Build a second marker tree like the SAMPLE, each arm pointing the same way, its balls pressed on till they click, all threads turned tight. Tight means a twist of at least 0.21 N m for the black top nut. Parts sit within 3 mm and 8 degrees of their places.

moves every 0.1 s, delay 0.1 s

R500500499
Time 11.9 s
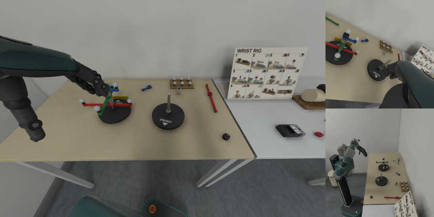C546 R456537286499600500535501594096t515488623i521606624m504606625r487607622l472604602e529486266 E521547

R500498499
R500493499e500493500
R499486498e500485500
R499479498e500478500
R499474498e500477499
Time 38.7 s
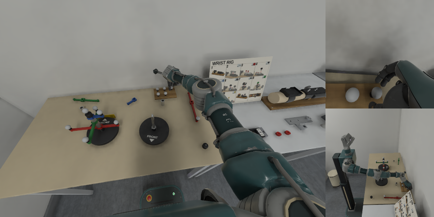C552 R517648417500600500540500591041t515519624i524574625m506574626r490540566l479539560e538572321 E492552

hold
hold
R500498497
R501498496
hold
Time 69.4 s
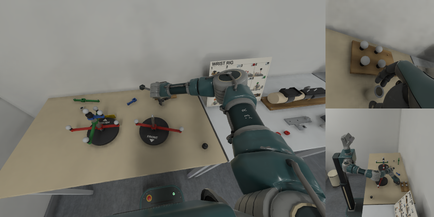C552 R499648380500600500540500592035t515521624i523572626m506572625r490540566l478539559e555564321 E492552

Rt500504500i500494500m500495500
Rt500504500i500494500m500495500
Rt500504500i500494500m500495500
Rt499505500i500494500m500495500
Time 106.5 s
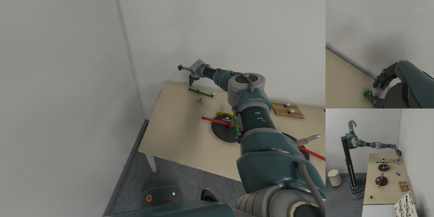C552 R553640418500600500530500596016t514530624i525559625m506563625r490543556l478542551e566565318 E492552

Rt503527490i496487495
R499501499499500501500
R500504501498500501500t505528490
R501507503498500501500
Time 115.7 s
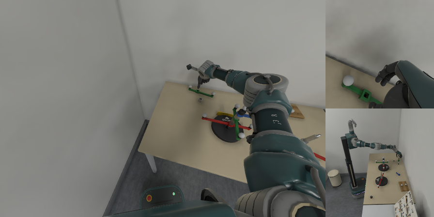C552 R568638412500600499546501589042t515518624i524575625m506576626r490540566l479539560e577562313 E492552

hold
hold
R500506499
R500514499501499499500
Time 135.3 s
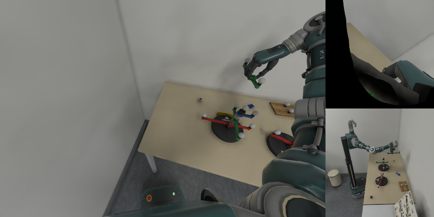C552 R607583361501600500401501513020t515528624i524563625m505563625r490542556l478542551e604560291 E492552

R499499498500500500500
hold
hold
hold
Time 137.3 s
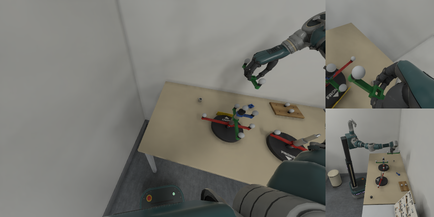C552 R607583361500600500401500513020t515528624i524563625m505563625r490542556l478542551e608543285 E492552

R499498498e495487503
Re495488503
R499498498e495488503
Re494487503
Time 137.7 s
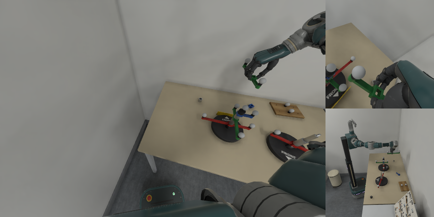C552 R607583361500600500401500513020t515528624i524563625m505563625r490542556l478542551e607538285 E492552

Re493487504
R499498498e493490504
R499498498e495495504
Re497499503
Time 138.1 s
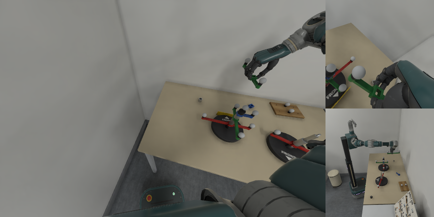C552 R607583361500600500401500513020t515528624i524563625m505563625r490542556l478542551e605533286 E492552

hold
hold
hold
R498506496501501500500
R497515494501502500500e508512493
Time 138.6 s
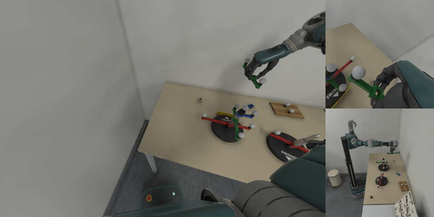C552 R607583361500600500401500513020t515528624i524563625m505563625r490542556l478542551e605532286 E492552

R497524494501503500500e511520493
R497527496e508522497
R498524498e504518501
R498518498
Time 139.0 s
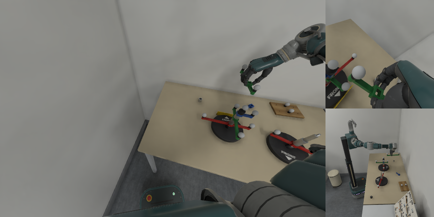C552 R606593360500600500401500516020t515528624i524563625m505563625r490542556l478542551e609538282 E492552

hold
R498502497
hold
hold
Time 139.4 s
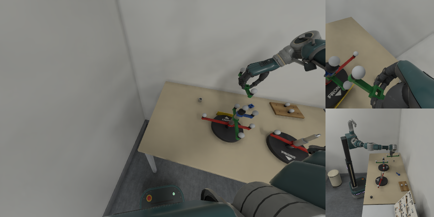C552 R606596360500600501401500516020t515528624i524563625m505563625r490542556l478542551e610541282 E492552

hold
hold
B500500499
B499498491
B499494477
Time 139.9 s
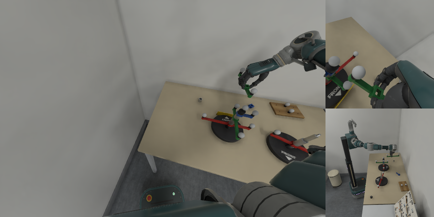C552 R606596360500600501401500516020t515528624i524563625m505563625r490542556l478542551e610541282 E492552

B497490458
B496486443
B495483432
B495482427
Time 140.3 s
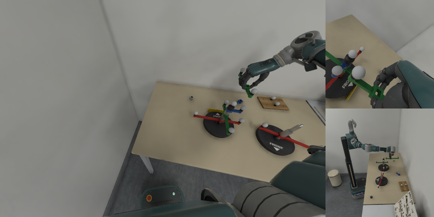C552 R607596359500600500401500516020t515528624i524563625m505563625r490542556l478542551e610541281 E492552

B495482426
B495483430
Rt500525492 B496485438
B496489451
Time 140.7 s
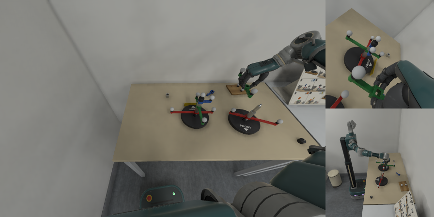C552 R606596360500600501401500516020t515528624i524563625m505563625r490542556l478542551e609541282 E492552

B498493467
B499496484
hold
Rt503525491m500488494
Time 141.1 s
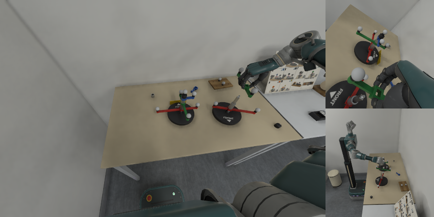C552 R606596360500600501401500516020t513527624i523562625m505563625r490542556l478542551e609541282 E492552

hold
hold
hold
R499504497
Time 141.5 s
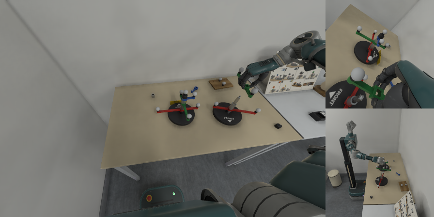C552 R606596360500600501401500516020t513528624i523563625m506563625r490542556l478542551e610541282 E492552

R497509497501501500500
R497514495502503501500e506512492
R499516493503505501500
R500518493503504501500
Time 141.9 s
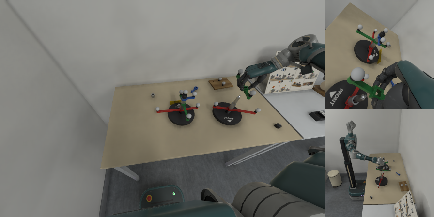C552 R606600359500600502401499517020t513528624i523563625m506563625r490542556l478542551e611542280 E492552

R499517495502502501500
R498516498t504525492
R498513499
R498509499
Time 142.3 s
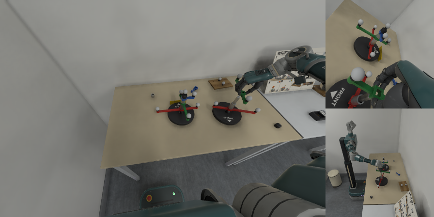C552 R606607358498600504402498521020t514528624i523563625m506563625r490542556l478542551e613546277 E492552

R498506498e500508503
Re499505502
hold
R499498498
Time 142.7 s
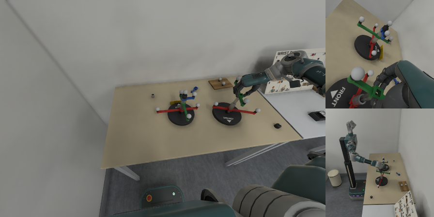C552 R606611358498600504402498521020t514528624i523563625m506563625r490542556l478542551e613548277 E492552

hold
hold
hold
hold
R499498499
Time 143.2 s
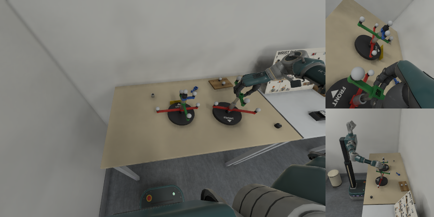C552 R606610358498600504402498521020t514527624i523563625m506563625r490542556l478542551e613548277 E492552

hold
hold
R498499499
hold
hold
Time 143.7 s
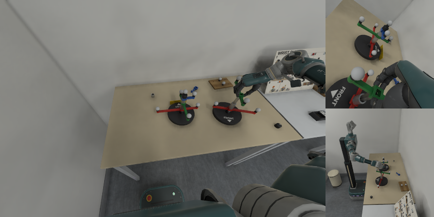C552 R606610358498600504402498521020t514527624i523563625m506563625r490542556l478542551e613548278 E492552

R499500498
R499502498
R498504498
R498505498
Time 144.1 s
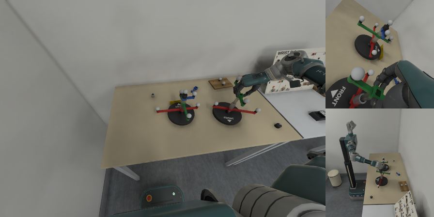C552 R606611358498600504402498521020t514527624i523563625m506563625r490542556l478542551e613548278 E492552

R498505498
R499505498
R499505498
R499505498
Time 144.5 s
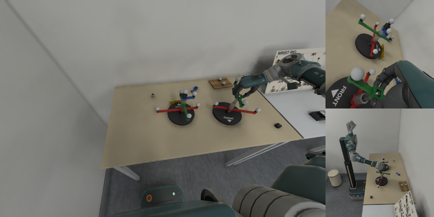C552 R606613358499600504402498521020t514527624i523563625m506563625r490542556l478542551e613548278 E492552

R499505498
R498505498t504526491m500488495
R498505498
R499505498
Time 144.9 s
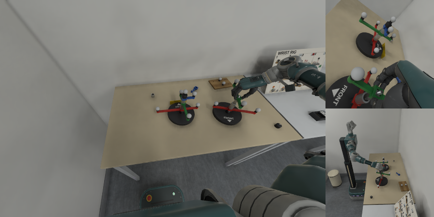C552 R606616358499600504402498521020t514527624i523563625m506563625r490542556l478542551e613549278 E492552

R499505498
R499505498
R498505498
R499505498
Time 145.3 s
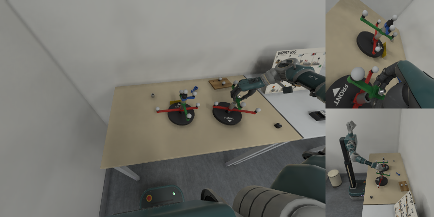C552 R606618358499600504402498521020t514528624i524563625m507563625r490542556l478542551e612550279 E492552

R499505498
R499505498
R498505498
R498505498
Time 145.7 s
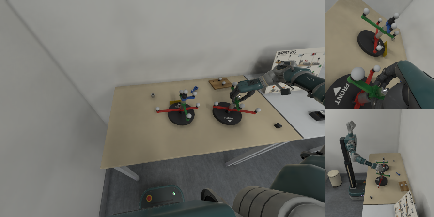C552 R606621358499600504402498521020t514528624i524563625m507563625r490542556l478542551e612551279 E492552

R498504498
R499504498
R499505498
R499505498
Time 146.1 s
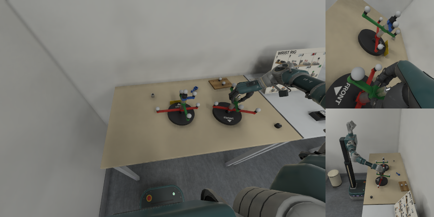C552 R606623358499600504402498521020t515528624i524563625m507563625r490542556l478542551e612551280 E492552

R498505498
R498505498
R499504497
Rt505526491
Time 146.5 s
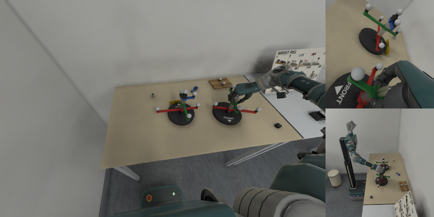C552 R606626359499600504402498521020t515528624i524562625m507563625r490542556l478542551e611552281 E492552

hold
R499501498
hold
R499499498
hold
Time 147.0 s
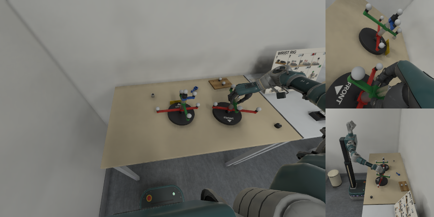C552 R606626359499600505402498521020t515528624i524563625m507563625r490542556l478542551e611552281 E492552

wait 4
R498499498t503517495i499492497m499493497
Rt501504499i500498499m500498499
Rt500499500i500501500m500501500
Rt500499500i500501500m500501500
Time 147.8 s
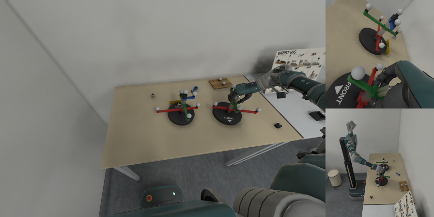C552 R606625359499600504402498521022t515526624i524563625m506564625r490542556l478542551e611552281 E492552

Rt500499500i500502500m500502500
Rt500498500i500503500m500503500
Rt500494500i500507500m500507500r500499502l500499501
Rt500492500i500510500m500509500r500497503l500498504
Rt500495500r500498506l500499503
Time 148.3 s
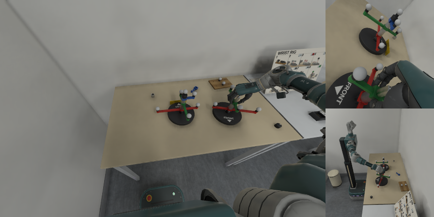C552 R606626359499600504402498521030t515523624i524568625m507568625r490542556l478541552e611552281 E492552

Rr500499504l501499506
Rr500500503
Rr500500502l501499504
Rr500500502
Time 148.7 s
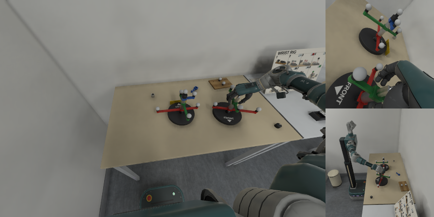C552 R606625359499600504402498521042t515518624i524575625m507575625r490540562l479539558e611552281 E492552

Rr500500502
Rr500500502
hold
R499495498
R499484498
R499470498r500500501
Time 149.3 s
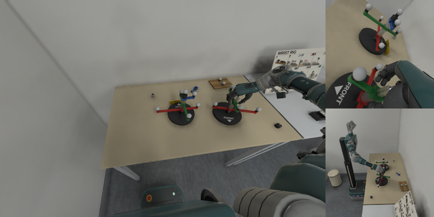C552 R606625359499600504402498521042t515518624i524575625m507575625r490540565l479539560e611552281 E492552

R498455498
R493449497500495500500
R478458494500483500500
R464473491500470500500
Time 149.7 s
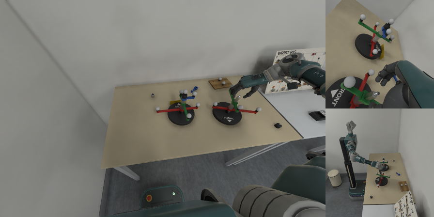C552 R605610358498600505402498519042t515518624i524575625m507575625r490540566l479539560e613548278 E492552

R458485490500464499500
R459491491500463499500
R461495491500463500500e482491526
R462496492500462500500
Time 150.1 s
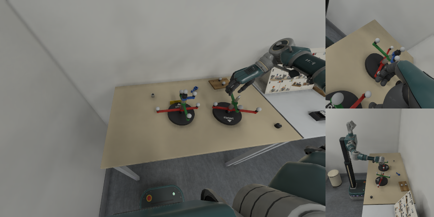C552 R591602355497600505403499475042t515518624i524575625m507575625r490540566l479539560e609545284 E492552

R464495493500462500500
R465496494500463499500
R467497496500463499500
R468497497500463499500
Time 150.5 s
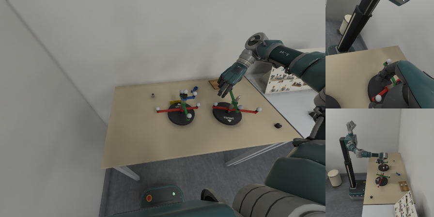C552 R577600353495600503429499429042t515518624i524575625m507575625r490540566l479539560e602542293 E492552

R468496498500463499500
R469496500500463499500
R469496502500463499500
R470497503500463499500e471492520
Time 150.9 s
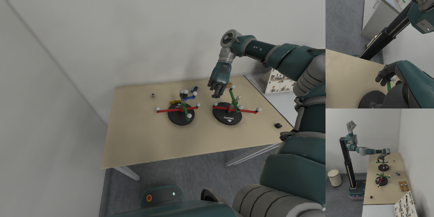C552 R564599353495600501474500403042t515518624i524575625m507575625r490540566l479539560e592540302 E492552

R471497504501463499500e471491519
R471496506501463499500e468485517
R471496508501463499500e467484515
R470495510501463499500
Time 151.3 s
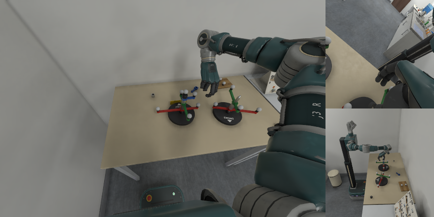C552 R553599355496600500525501403042t515518624i524575625m507575625r490540566l479539560e581535309 E492552

R470496511501463499500
R470496513501463499500
R469496514501463499500
R468496515501463499500
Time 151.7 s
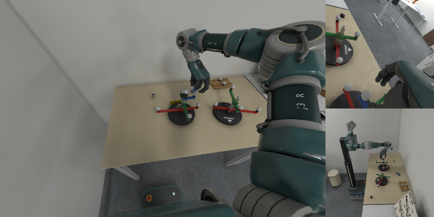C552 R542597360497600499570501428042t515518624i524575625m507575625r490540566l479539560e570531314 E492552

R467496517501463499500
R466497519501462499500
R465497520501462499500
R464496522501463499500
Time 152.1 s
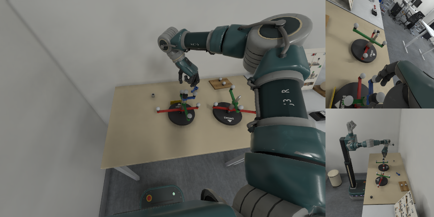C552 R529596368498600498596501473042t515518624i524575625m507575625r490540566l479539560e559529317 E492552

R462496523501463499500e476495503
R460496524501463500500e477495502
R458498525501463500500e480501503
R457501527501463500500e482508504
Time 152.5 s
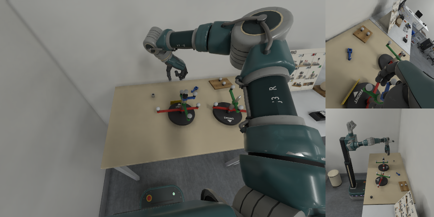C552 R515595377500600498597500524042t515518624i524575625m507575625r490540566l479539560e550527318 E492552

R455509528501463500500
R454519528501463500500
R455532526501466501500
R460545523501471501500
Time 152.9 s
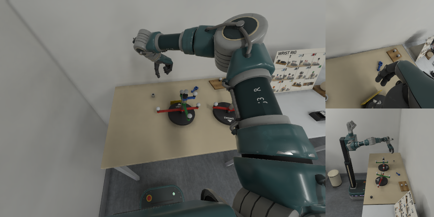C552 R497598389501600499572500569042t515518624i524575625m507575625r490540566l479539560e541531320 E492552

R468556518501478501500
R477560513501484501500
R486559507501490501500
R492551503501495501500
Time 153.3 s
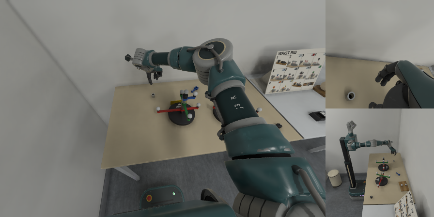C552 R484618397501600499545500589042t515518624i524576625m507575625r490540566l479539560e533545322 E492552

R497540500501498501500
R498527499
R499513499
hold
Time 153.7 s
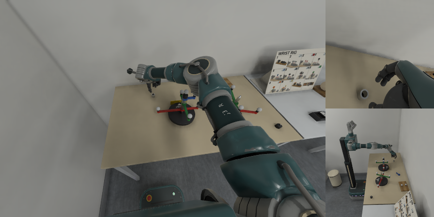C552 R482635398500600500540500591042t515518624i524576625m507575625r490540566l479539560e529555323 E492552

hold
R500500498
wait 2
R501500499
hold
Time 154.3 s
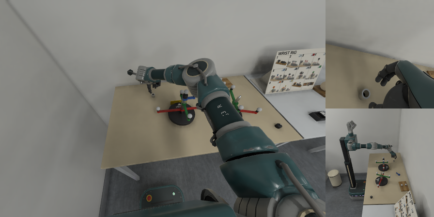C552 R482636398500600500541500591042t515518624i524575625m507575625r490540566l479539560e529556323 E492552

R501500498
hold
hold
R499500499
R499506500
